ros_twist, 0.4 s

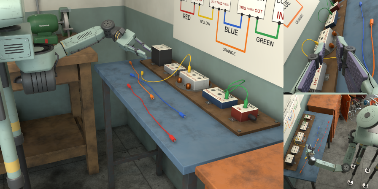R 708 221 142, 50 -81 -30, -75 -23 -62, 23. Base. Camera 235 -1085 542, 30 86 -41, 94 -33 -1

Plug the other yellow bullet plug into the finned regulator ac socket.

twist: {linear: {x: 0.005, y: 0.089, z: -0.026}, angular: {x: 0.65, y: 0.15, z: -0.30}}
gripper: {position: 0.023}
cmd_vel: {linear: {x: 0.000, y: 0.000}, angular: {z: 0.000}}
